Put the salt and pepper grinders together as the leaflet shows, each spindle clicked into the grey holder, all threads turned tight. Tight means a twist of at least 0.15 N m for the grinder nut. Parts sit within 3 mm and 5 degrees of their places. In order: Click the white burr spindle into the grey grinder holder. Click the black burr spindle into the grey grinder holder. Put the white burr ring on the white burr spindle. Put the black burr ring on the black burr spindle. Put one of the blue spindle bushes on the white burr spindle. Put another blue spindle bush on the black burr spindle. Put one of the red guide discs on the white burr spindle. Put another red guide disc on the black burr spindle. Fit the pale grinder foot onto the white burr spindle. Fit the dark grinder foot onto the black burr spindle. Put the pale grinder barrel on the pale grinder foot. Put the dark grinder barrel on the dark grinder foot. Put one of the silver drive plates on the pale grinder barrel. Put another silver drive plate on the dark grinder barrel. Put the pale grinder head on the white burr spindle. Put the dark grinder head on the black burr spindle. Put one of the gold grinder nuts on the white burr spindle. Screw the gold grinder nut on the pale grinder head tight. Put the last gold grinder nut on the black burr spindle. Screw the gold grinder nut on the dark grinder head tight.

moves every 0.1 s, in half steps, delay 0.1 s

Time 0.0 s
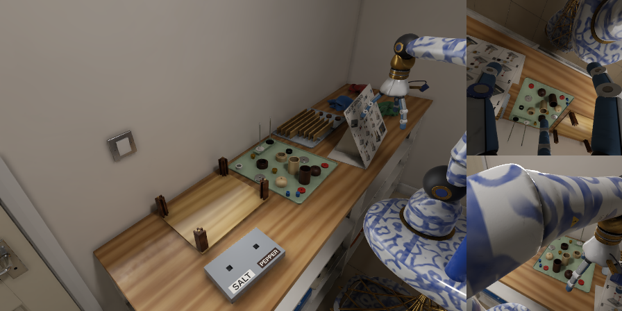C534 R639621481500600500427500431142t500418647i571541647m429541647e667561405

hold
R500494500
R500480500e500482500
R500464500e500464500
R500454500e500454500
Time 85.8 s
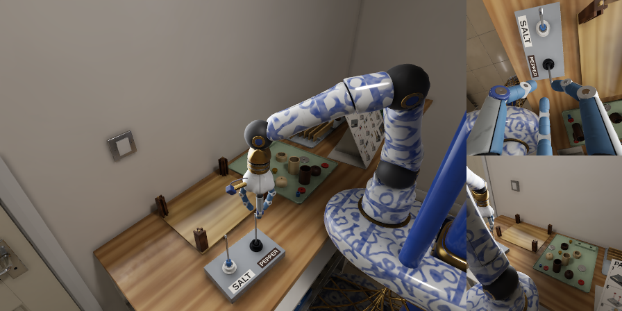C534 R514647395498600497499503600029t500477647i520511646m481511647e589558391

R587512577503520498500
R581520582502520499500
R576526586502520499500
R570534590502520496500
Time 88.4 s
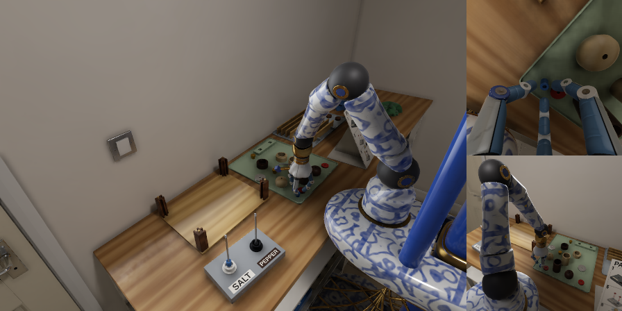C534 R558695464500600500548500588029t500477647i520511646m481511647e569565422

R502518499
hold
hold
hold
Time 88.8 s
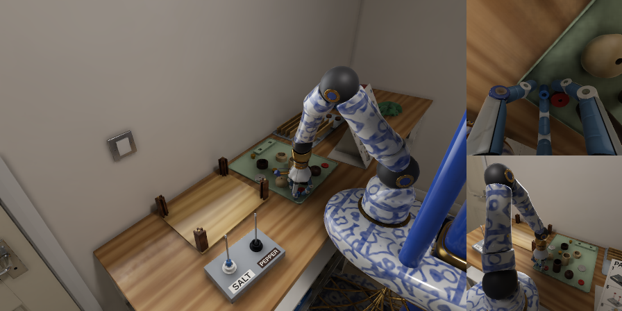C534 R558698464500600500548500588029t500477647i520511646m481511647e568567423

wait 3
R500498500t500505500i496498500m505497500
R500496500
Rt500505500i496498500
Rt500505500i496498500m505497500
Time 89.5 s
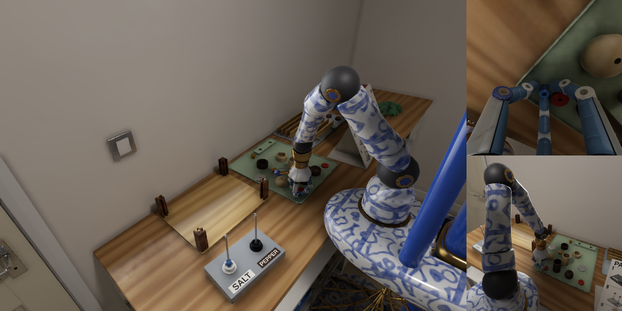C534 R558698463500600500548500588021t500482647i516509646m485509647e568566423

Rt500505500i496498500m505497500
Rt500505500i496498500m505497500
Rt500505500i496498500m506497499
Rt500503498i496498498m505497497
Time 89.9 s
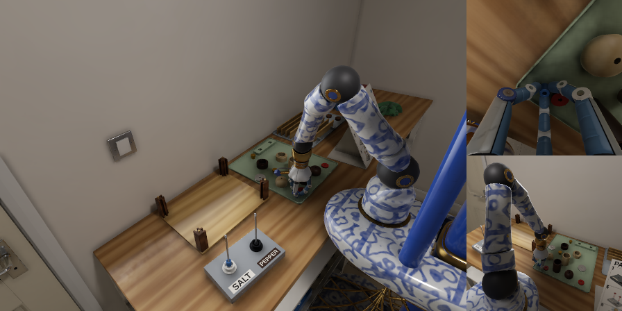C534 R558698463500600500548500588014t500486647i514508647m488507648e568566423

Rt500508495i490494494m511493493
Rt500512493i484491490m516490489
Rt500513493i484491490m517490489
Rm516490490
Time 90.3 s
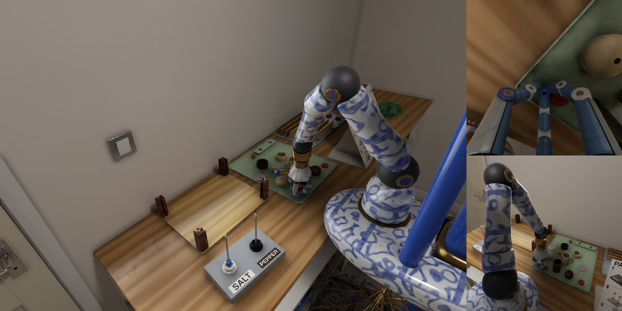C534 R558698463500600500548500588011t500487646i513507646m489506646e568566423

hold
R500496500t500509495i489494494m511493493
R498470501t500509496m511493494
R496440498i490494494
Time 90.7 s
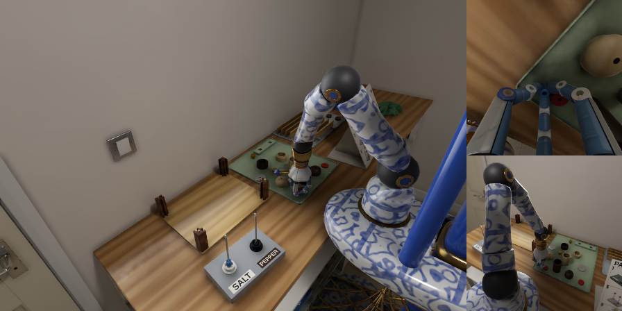C534 R558697463500600500548500588011t500487646i513507646m489507646e568566423

R486416491500498500500i489493494m512493493
R474404482500494500500t500511495i487492493m513492492
R455410469500488500500t500512494i486492492m515491491
R438424457500482500500t500513493i485491491m515490490
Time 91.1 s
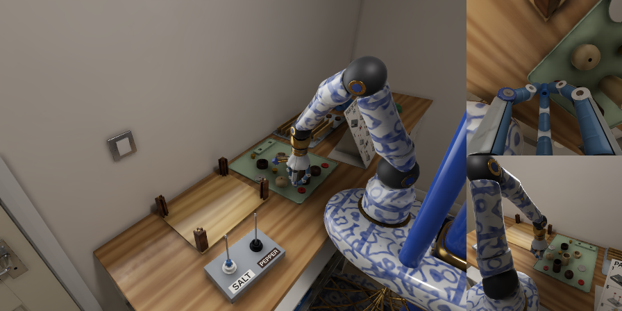C534 R554680461499600500546500589011t500487646i513507646m489507647e579559414

R422444446502478499500
R413456440502476499500
R411464434499476498500
R416468430497476500500
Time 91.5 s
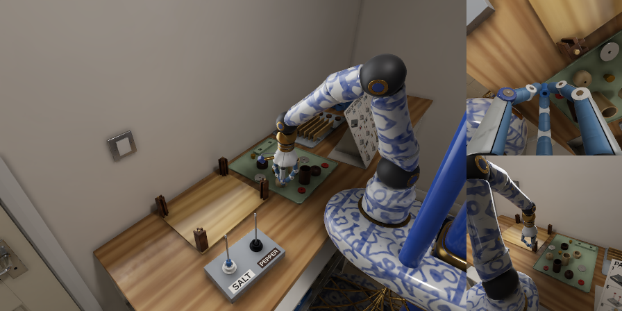C534 R538668449500600501531499595011t500487646i513507646m489506646e585556406

R426468423498474501500
R434464417498474501500e501506467
R440462413498474501500
R446462408500474500500
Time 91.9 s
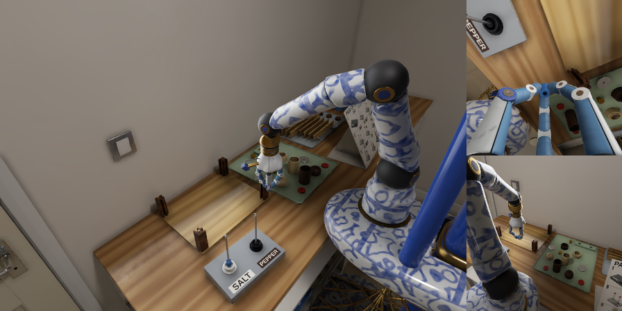C534 R523661433500600500513500599011t500487646i513507646m489506646e584557400

R454462405500474500500
R462462401498474501500
R467462402498476501500
R474464405498478501500
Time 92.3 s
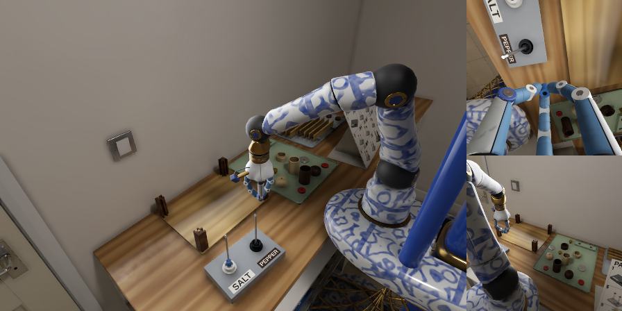C534 R514653413500600501494499600011t500487646i513507646m489506646e585558394

R481468414500480500500
R485474434499484498500
R493486463497490500500
R498496487
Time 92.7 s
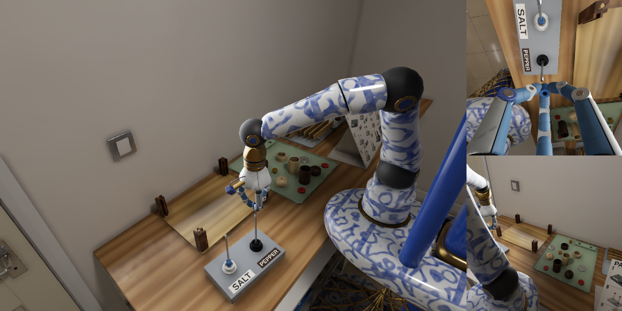C534 R510646397500600501481499598011t500487646i513507646m489506646e587559391

hold
hold
hold
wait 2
R501502502
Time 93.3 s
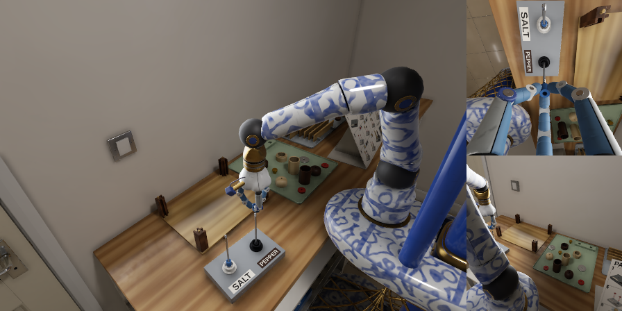C534 R510646396500600500481500598011t500487646i513507646m489506646e587559390

R504506502500500503500
R505508504
R504510502
R500512500
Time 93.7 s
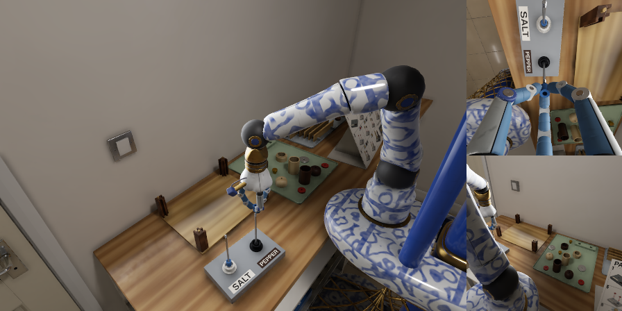C534 R511648397499600500481500598011t500487646i513507646m489506646e587558391

R500512500
R500510500
R500510500
R500512500
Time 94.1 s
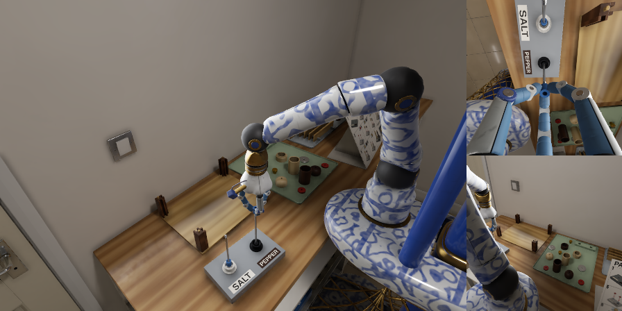C534 R511651397499600500481500598011t500487646i513507646m489506646e586559390

R501512502
R501510502
R501510502t500510495i487492492m512492493
R500512500t500508496i489493494m509494495
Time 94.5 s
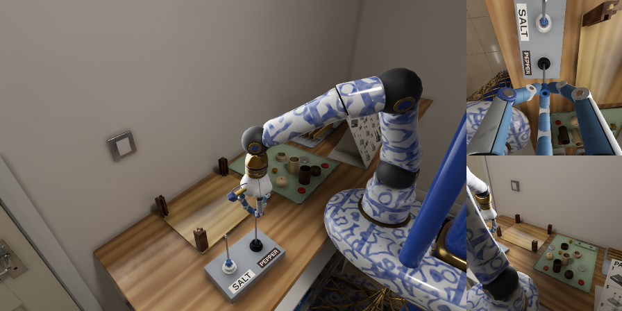C534 R511653397499600500481500598011t500487646i513507646m490506646e586559390

R498512501
R501510502t500509496
Ri489494494
hold
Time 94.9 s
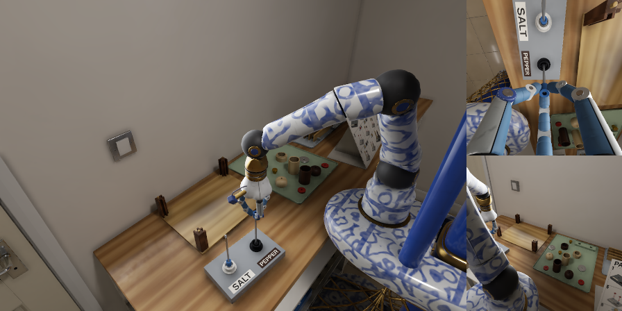C534 R511655397499600500481500598011t500486646i513506646m489506646e585560390

Rt500511495i487493493m511493494
R500500500t501512494i486492492m513492493
R500512500t501514493i484491490m514491491e494506489
R501540502t501511494i487493492m512492493
R501566502t501509496i489494494m509493495
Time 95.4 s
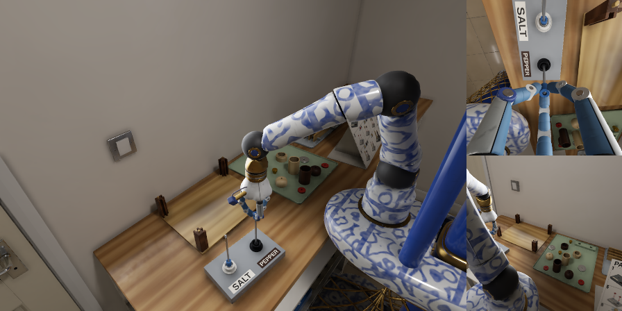C534 R511658397499600500481500598011t500486646i513507646m490506646e584561388

R501582502t501511495i487493493m511493494
R501582502t501512494i485492491m512492492
R501570502t501513493i484491490m514491491
R501548502t501513493
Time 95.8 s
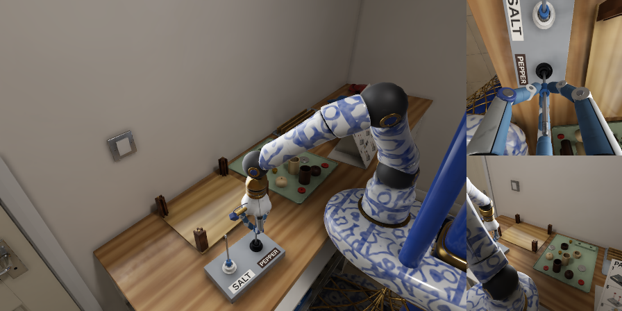C534 R511673396499600500481500598011t500486646i513507646m490506646e578565386

R501524502
Rt501511494i487493492m511493493
Rt501512494i485492491m513492492
Rt501513494i484491491m513491492
Rt500508497i491495496m507495496
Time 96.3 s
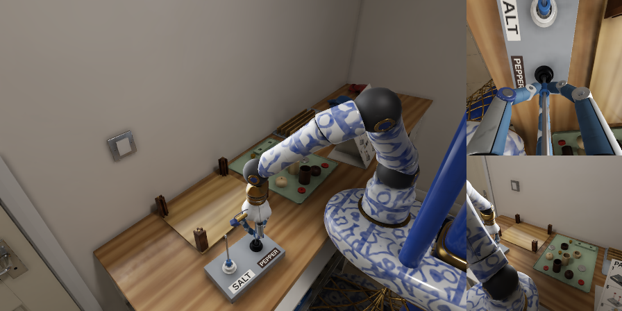C534 R511677396499600500481500598011t500486646i513506646m490506646e575567385

Rt500501500i499500500m501500500
Rt500499500i501501500m499501500
Rt500499500m499501500
Rt500498499i501501499m498501499
Rt500498499i502501499m497501499
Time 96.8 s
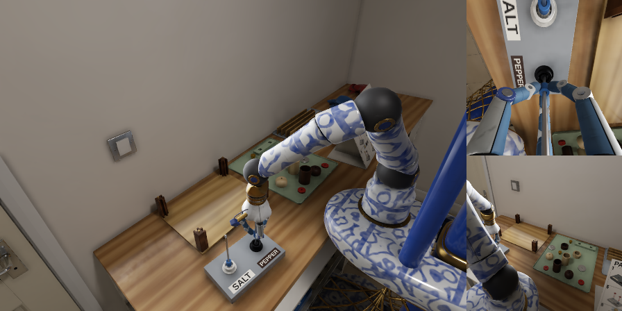C534 R511677397499600500481500598015t500484647i515507646m488507647e575567385

Rt500494499i505504500m493504500
Rt500495500
Ri502502501
hold
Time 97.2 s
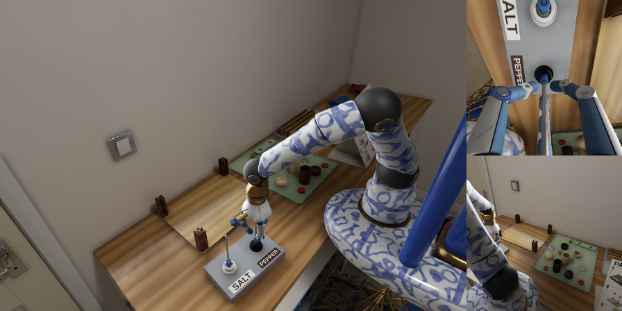C534 R511677397499600500481500598026t500479646i519511646m483510646e575567385

hold
hold
R505464506t500495500i504503500m495503500
R513436518t500493500i506504500m493504500
R536446545
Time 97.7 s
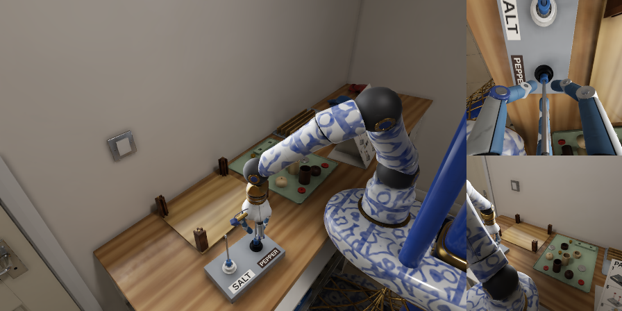C534 R511675397499600500481500598029t500477646i519511647m481511646e577566385

R556480573e539468536
R568500589m499501500
R572504594
R572506594
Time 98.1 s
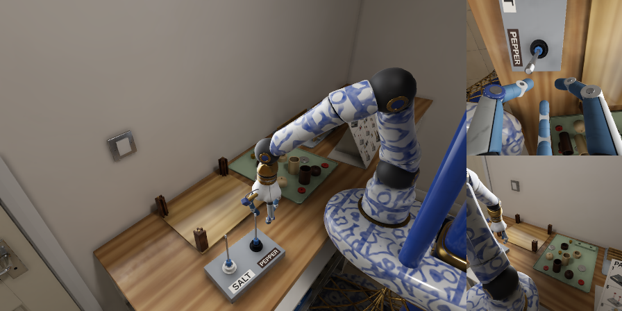C534 R521669410498600499481500598042t500471646i525514647m475515647e585559393

R571508592
R571508592
R571506592
R571506592
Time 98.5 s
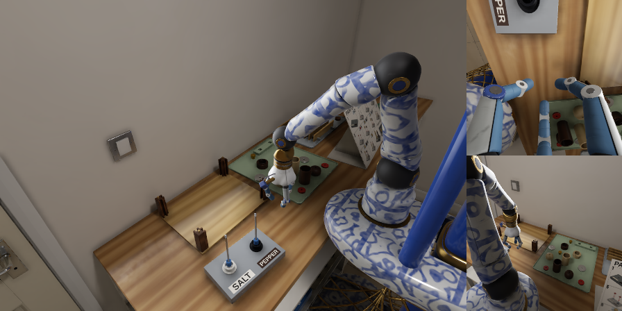C534 R538670432498600499480500598042t500471646i525514647m475515647e593553406

R571508592502502496500e509494528
R572508594e503498525
R571508592e500500527
R571506592e495500531
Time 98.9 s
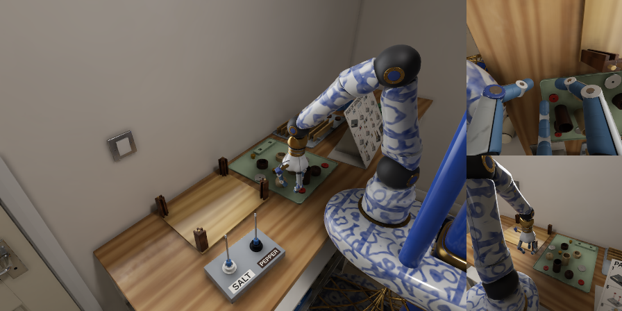C534 R550672449499600499481500598042t500471646i525514647m475515647e595552411

R571508592e487504532
R570508595e479508536
R570508595e474512539
R572508594
